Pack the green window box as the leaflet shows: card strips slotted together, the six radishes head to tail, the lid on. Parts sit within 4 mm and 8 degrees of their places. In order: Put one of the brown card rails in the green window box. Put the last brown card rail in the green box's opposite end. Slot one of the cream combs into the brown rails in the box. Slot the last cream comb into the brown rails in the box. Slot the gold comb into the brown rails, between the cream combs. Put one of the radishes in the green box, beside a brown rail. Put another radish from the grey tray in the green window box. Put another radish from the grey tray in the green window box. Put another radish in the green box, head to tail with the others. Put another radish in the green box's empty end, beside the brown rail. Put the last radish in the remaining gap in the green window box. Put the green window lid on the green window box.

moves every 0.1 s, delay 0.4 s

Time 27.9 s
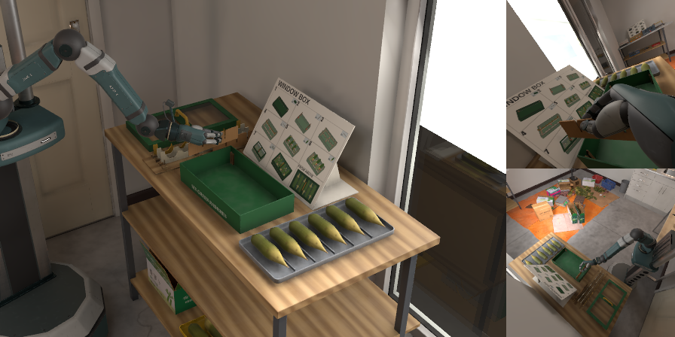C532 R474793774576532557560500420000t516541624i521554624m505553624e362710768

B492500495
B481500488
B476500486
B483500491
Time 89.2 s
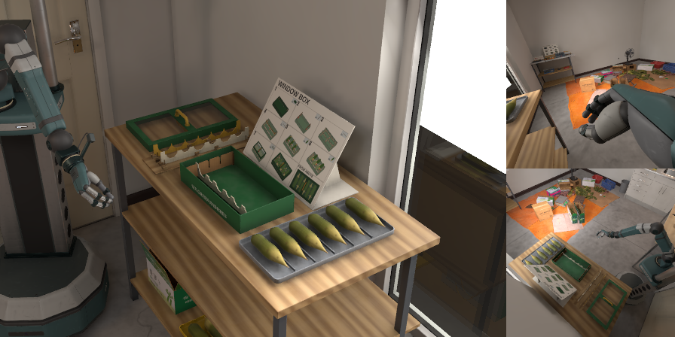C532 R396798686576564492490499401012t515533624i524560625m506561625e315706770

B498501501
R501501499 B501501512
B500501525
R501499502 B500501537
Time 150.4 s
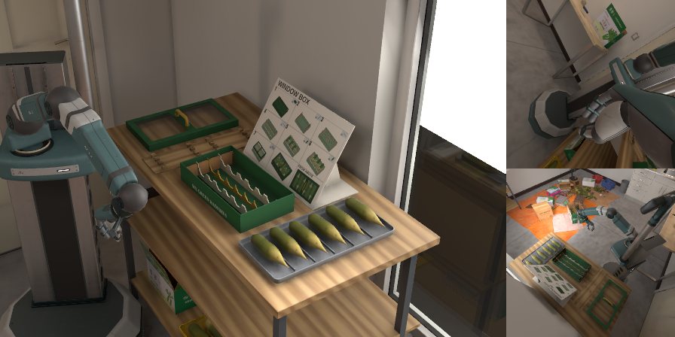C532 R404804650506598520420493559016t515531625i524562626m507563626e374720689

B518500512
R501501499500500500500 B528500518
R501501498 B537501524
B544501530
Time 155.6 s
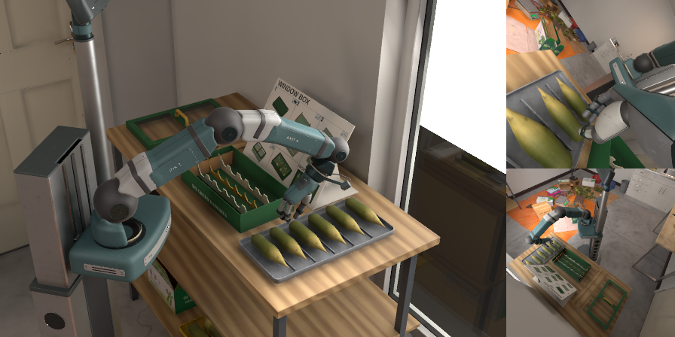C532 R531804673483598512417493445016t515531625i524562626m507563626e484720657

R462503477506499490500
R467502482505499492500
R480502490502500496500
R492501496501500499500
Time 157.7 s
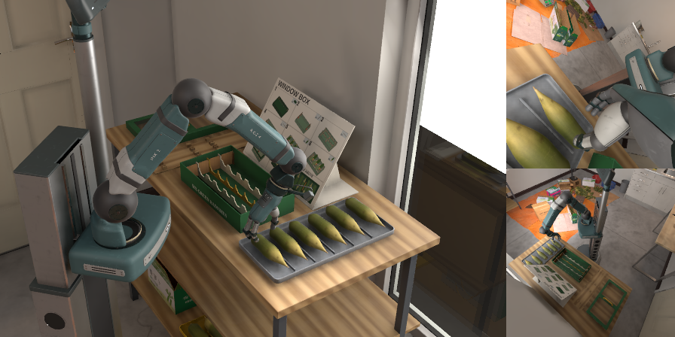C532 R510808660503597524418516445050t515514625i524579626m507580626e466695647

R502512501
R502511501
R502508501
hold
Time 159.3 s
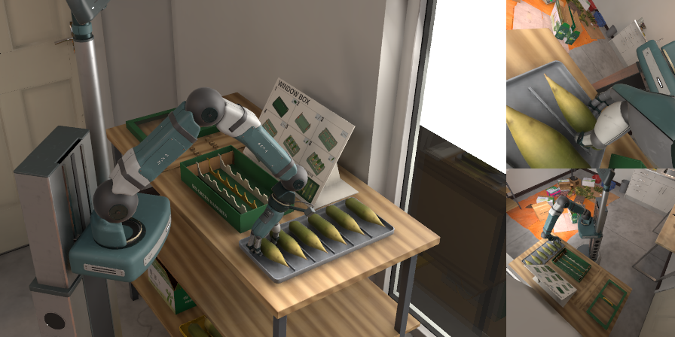C532 R512823661503597523418516445039t515519625i524573626m507572626e473702650

R500475500
R499464502500499500500
R493461514502493500500
R484466534505483498500
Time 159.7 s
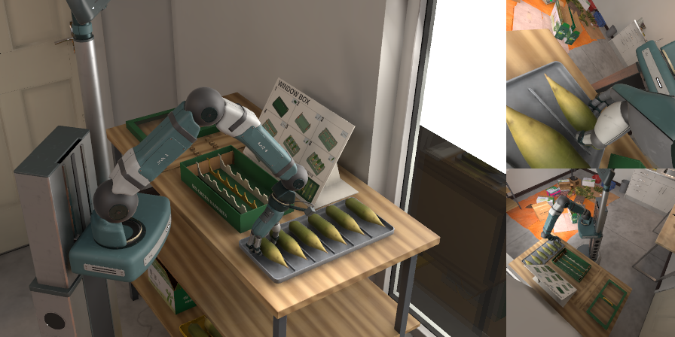C532 R512821661503597523418516445037t516521624i524574626m507573625e473702649

R477473549507475498500
R475480556507472498500
R475486556508471498500
R475491557508470498500
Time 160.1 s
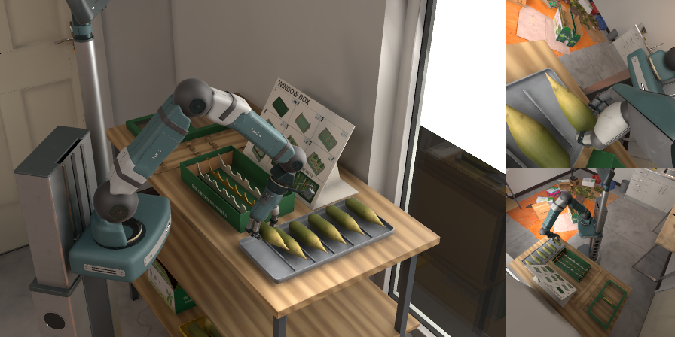C532 R510807665502597526422518440037t516521624i523573625m507572625e466695648

R474494557508471498500
R475496558508471499500
R476496558508471499500
R476496558508471499500
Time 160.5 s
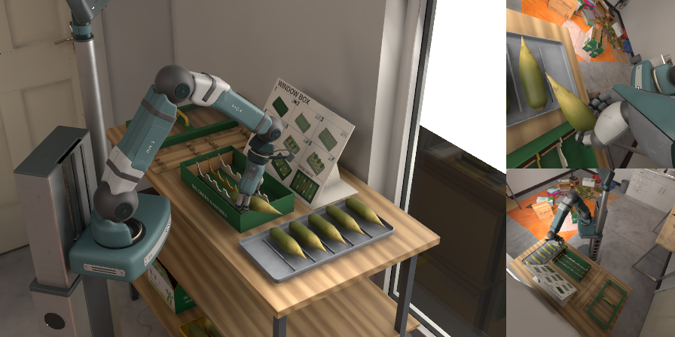C532 R499799690493593535453528416037t516521624i523573625m506572625e454690656

R476496559508472499500
R476497559508473500500
R476499559508474500500
R476503559507475500500
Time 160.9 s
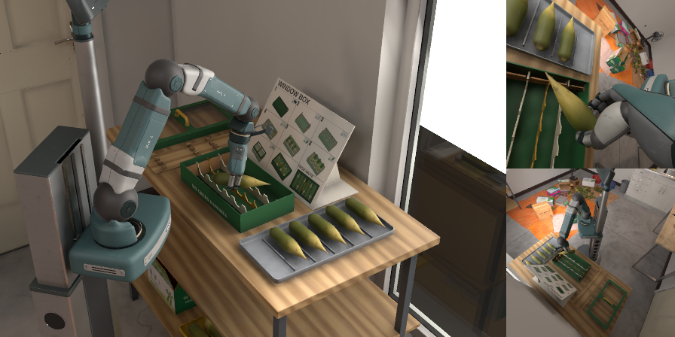C532 R487797715478590539491538408037t516521624i523573625m506573625e447690665

R477507558507476500500
R478511556507478500500
R483510543506483499500t499513497i500493499
R491506523504491500500
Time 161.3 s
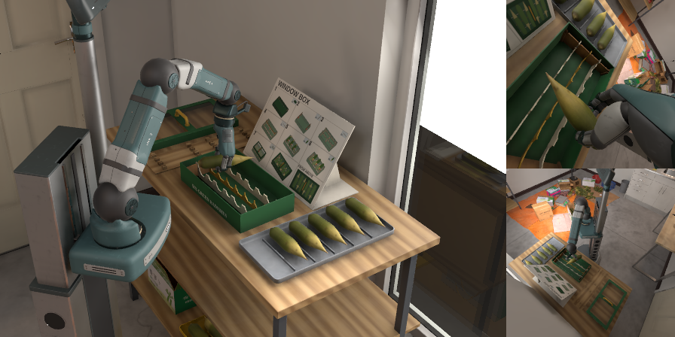C532 R475796741464586537526547416037t516521624i523573625m506573625e442694676

R498502508502496500500
R501501502
hold
hold
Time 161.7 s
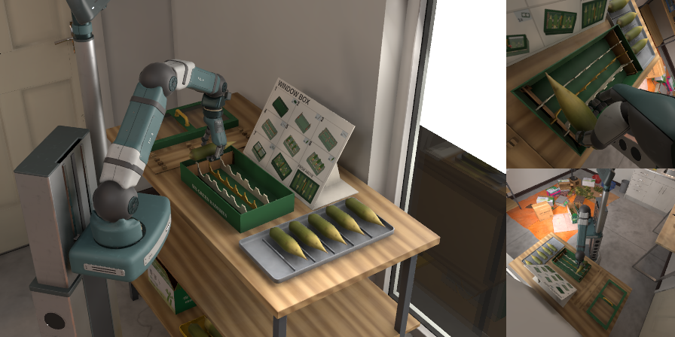C532 R465800761454583531549553431037t515521624i524573625m507573625e440702688

R500499500t501513498
hold
hold
R501510500497501501500
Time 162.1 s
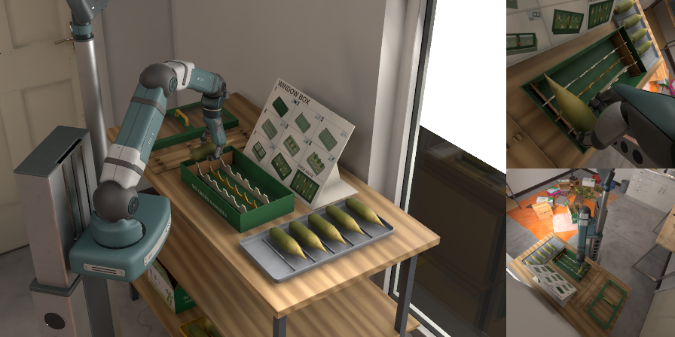C532 R465801762454583531550554432037t514521624i524573625m507573625e440704689

R502521500494501502500
R503528500495501502500
R502528500497501501500
R500523499t502514498
R499519499
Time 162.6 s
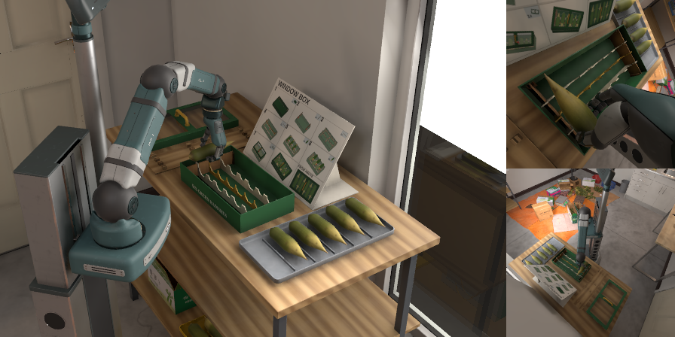C532 R465802762453583530549553431037t514521624i524573625m507573625e440705690

R499514500500500500500
R500510500
R500505500
hold
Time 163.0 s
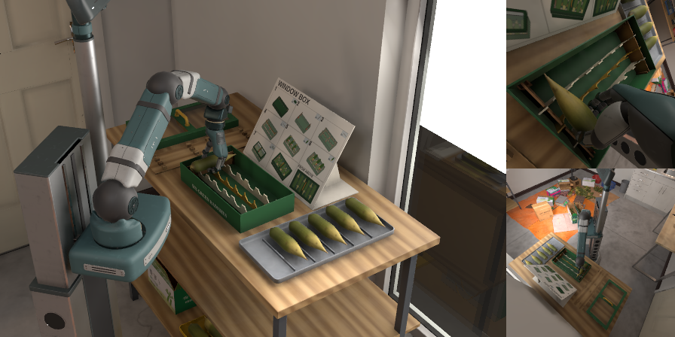C532 R466814762452584526547550427037t515521624i524573625m507573625e443712695

hold
hold
R500500500500500500500 B500500500
hold
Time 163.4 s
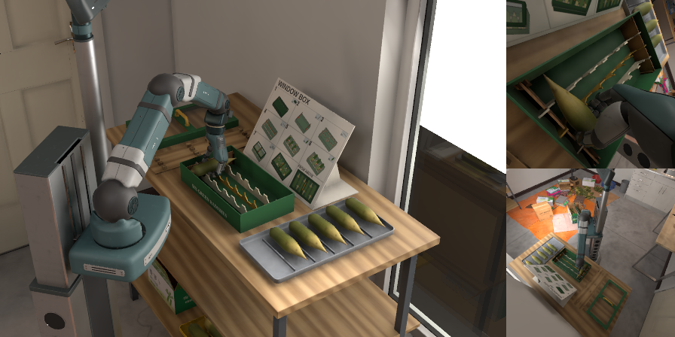C532 R466818762452583526547550428037t514520625i524573625m507572625e443714696

hold
Rt504514497m500494499
R500500500
hold
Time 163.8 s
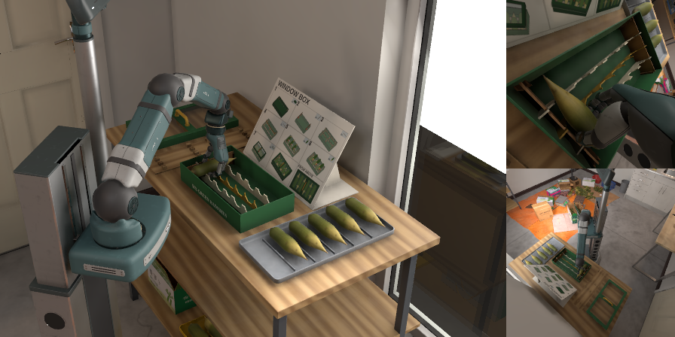C532 R466818762452583527547551428037t514520625i524573625m507572625e443714696

R500500500
hold
hold
hold
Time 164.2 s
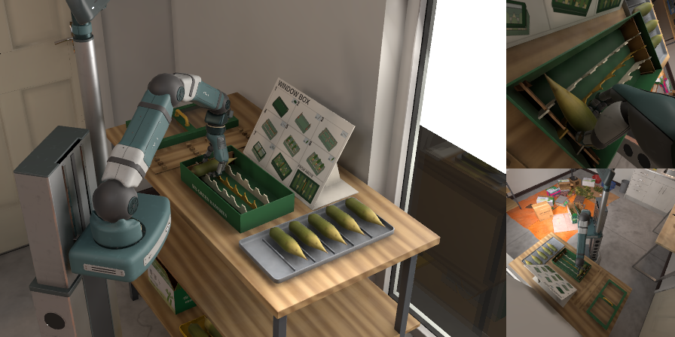C532 R466817762452583527547551428037t515520625i524573625m507572625e443714696

Rt501508498i499496499m500497499
Rt500501500i500499500m500499500
Rt500498500i500502500m500502500
Rt500496500i500504500m500504500
Rt500496500i500504500m500505500
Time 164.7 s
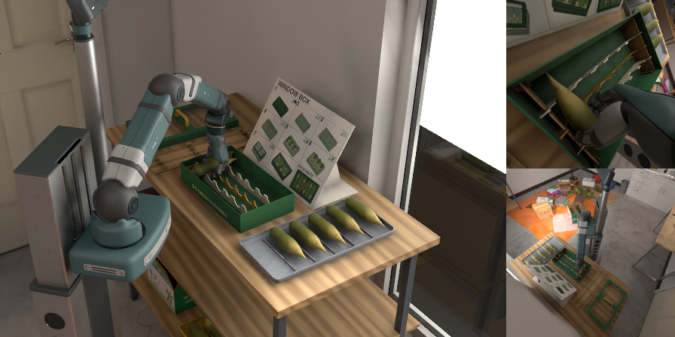C532 R466818762452583527547550428037t516521625i524573625m507572625e443714696

hold
Ri500501500
hold
R500499499t499500500
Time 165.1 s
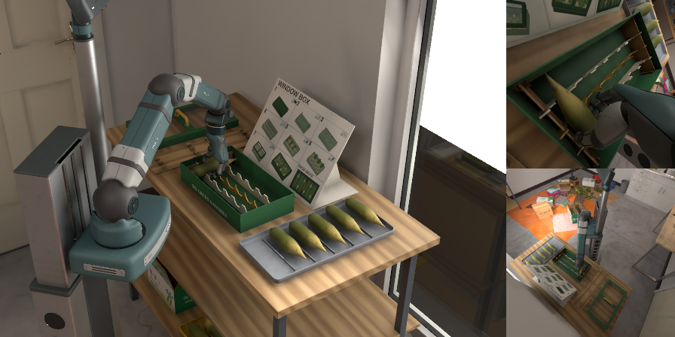C532 R466818762452583527547550428041t516519624i524576625m507575626e443714696

R501496498
R503491497499501500500
R503487497m499500500
R504481497500501500500
R505472497501499500500
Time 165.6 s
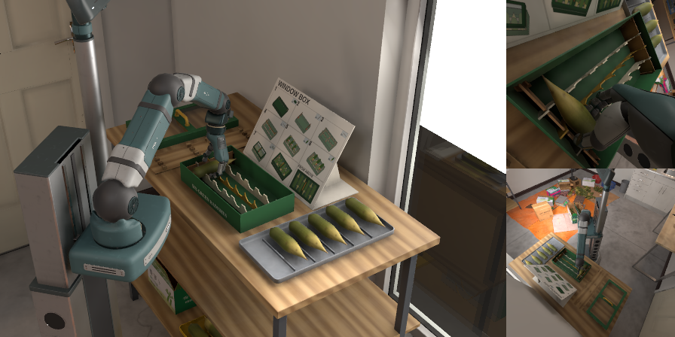C532 R466817762452583527547550428048t516516625i524578625m507578626e443714696

R513467490504496500500
R530473478510490499500
R545480467514485498500
R550485463514482496500
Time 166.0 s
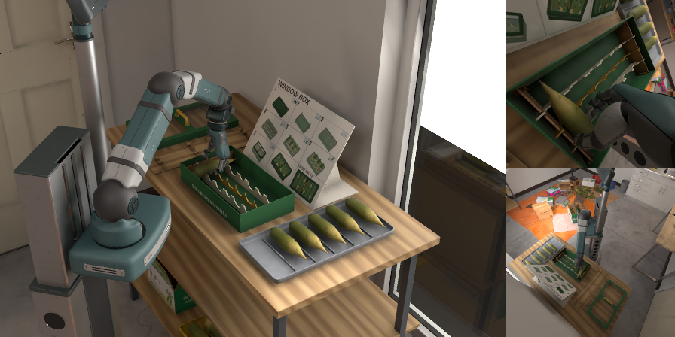C532 R467813761452583527546550427048t515516625i524578625m506578626e443712694

R550486463514481493500
R550487464513481491500
R550486463511481489500
R551486463509481487500
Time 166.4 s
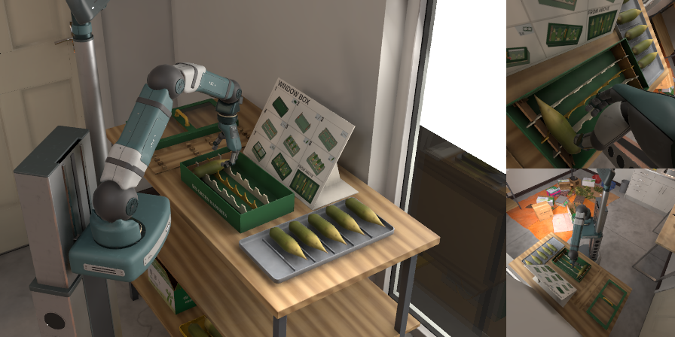C532 R476802755450581530554556437048t515516625i524578625m506578626e446701683

R552489465507481485500
R554494468505481484500
R556502472502481484500
R559509478501482483500
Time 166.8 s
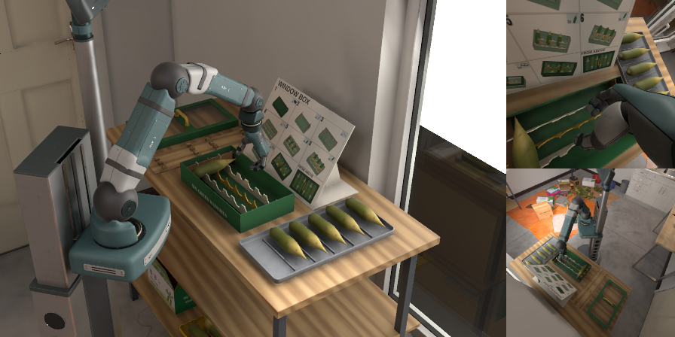C532 R498796739450581532573559466048t515516625i524578625m506578626e450694669

R560514482499482483500
R560515483498482482500
R560515483496482481500
R559515483495482481500
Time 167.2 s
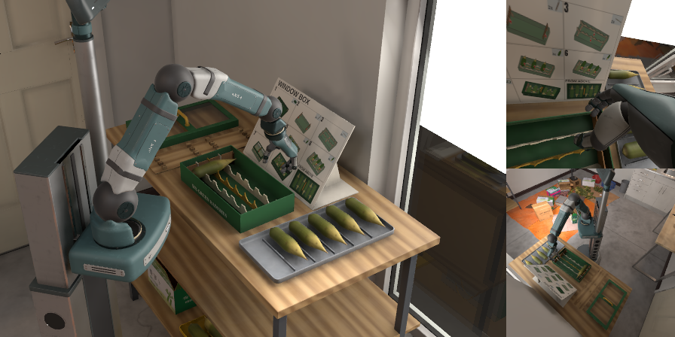C532 R523792724462589525592540497048t515516625i524578625m506578626e455692662

R558516484493483481500
R558516484492483480500
R556516485491484480500
R550515486491486482500
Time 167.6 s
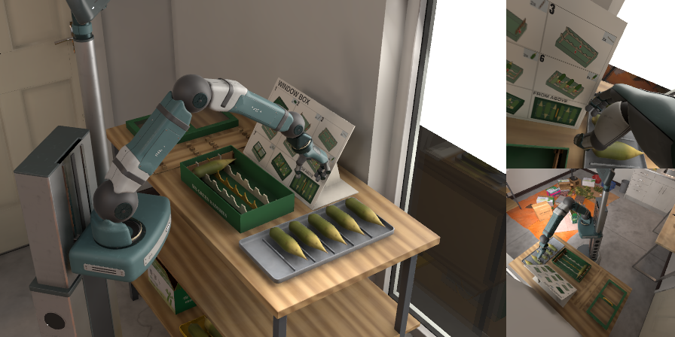C532 R549798717480597514596516522048t515516625i524578625m506578626e466700661

R537511490493490486500
R520506495496495492500
R506502499
hold
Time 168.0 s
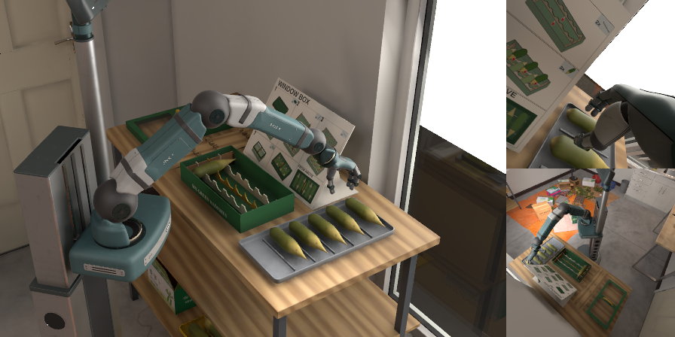C532 R574805709506600501589494544048t515516625i524578625m506578626e477711660

R500501500500500500500
hold
hold
R501509502501500497500t500499500i500501500m500501500
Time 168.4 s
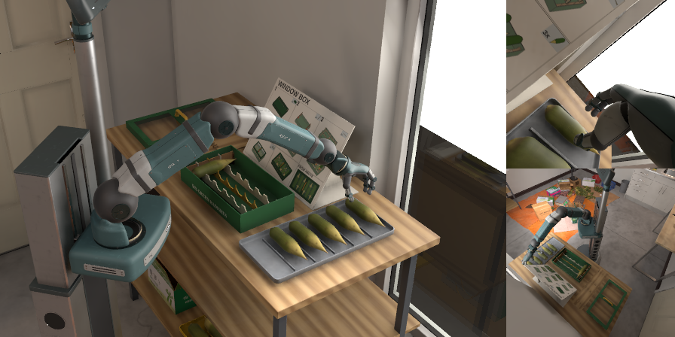C532 R585808707519598495584487553048t515516625i524578625m506578626e481717660

R502519504502499494500
R502524503502499495500
R502523502502500497500t500499500
R502519501
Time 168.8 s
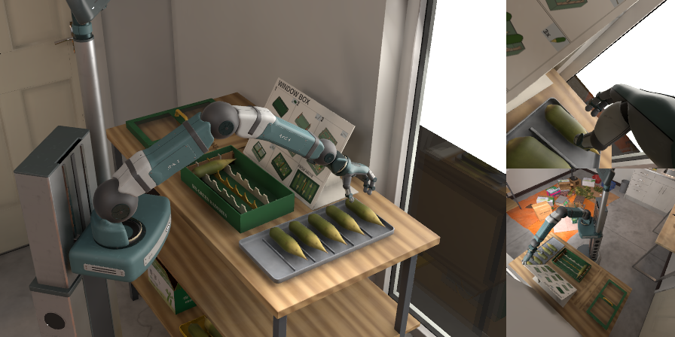C532 R585808707519598495584487553048t515516625i524578625m506578626e482718660

R502514501
R502512501
R501512500
R500508500
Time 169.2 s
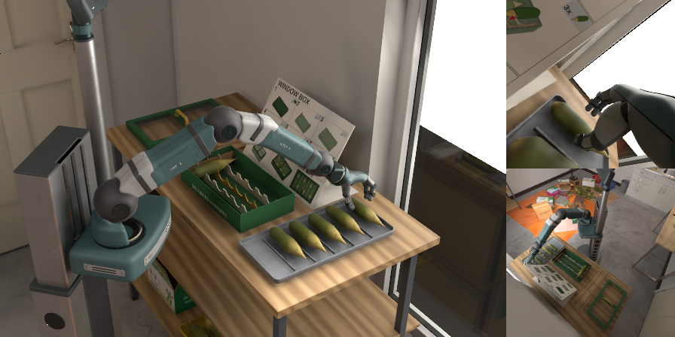C532 R586817708525597497582480553049t515515625i524579625m506579626e484722661

hold
hold
hold
Rt500505500i500495500m500494500
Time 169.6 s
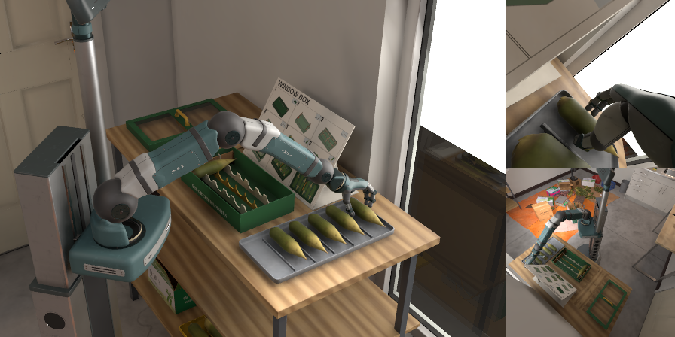C532 R587822708526597498582480553050t515515625i524579625m506579626e486726662

hold
Rt500505500i499500500m500494500
Rt500505500i500502500m500494500
Rt500502500i500499500m500498499
Rt500506499i500495500m500497499
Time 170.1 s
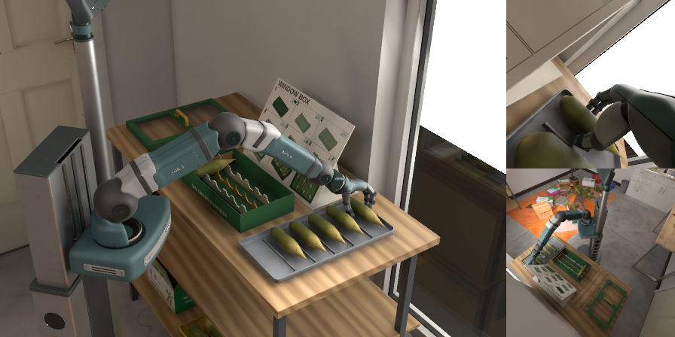C532 R587823708526597498582479553048t515515625i524578625m506578626e486727662

Rt501512498i499493499m500495498
Rt501513497i499493499m500493498
R500498500t501514497i499493499m500491497
R501491500
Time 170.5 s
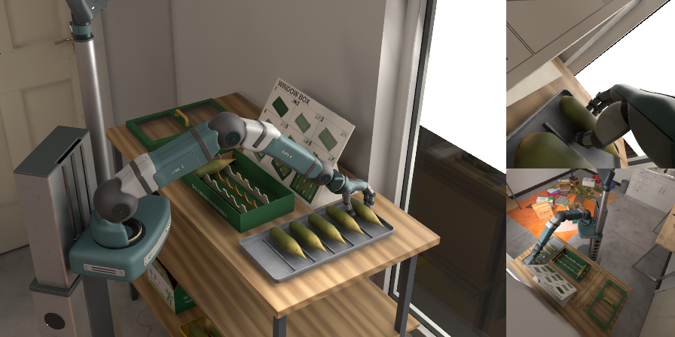C532 R587823708526597498582479553041t515519625i524576625m506573626e486727662

R500483500m500491498
R499472499t500513498i500494499
R496464498499499500500
R481461496496496501500
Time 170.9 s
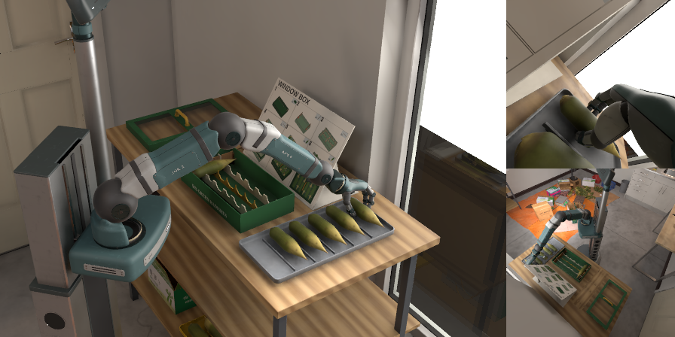C532 R587823708526597498582480553037t516521624i523573625m506573625e486727662

R463464494492493503500
R450468491490490503500
R445473490488488504500
R442477492487486505500
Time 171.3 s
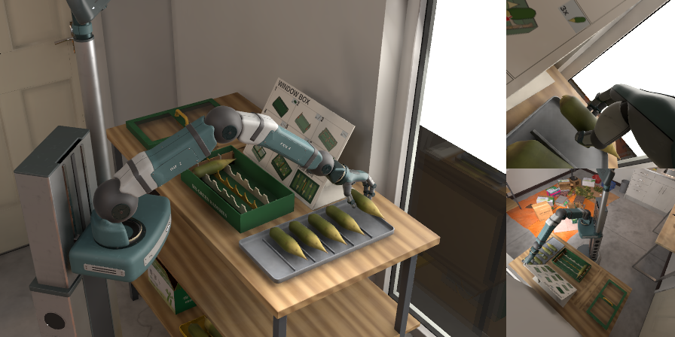C532 R587815708526597498582479553037t516520624i524572625m506573626e483720661

R440481496486484506500
R438487501483480506500
R437492505482475507500
R437495508481472507500
